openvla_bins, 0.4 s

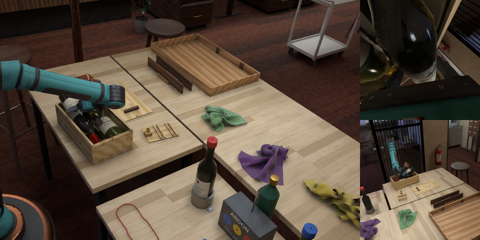R -445 -40 1570, -82 24 52, -54 0 -84, 81. Base. Camera 1063, 9 -80 -60

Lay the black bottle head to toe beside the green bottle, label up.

117 113 135 107 142 80 189 128 128 128
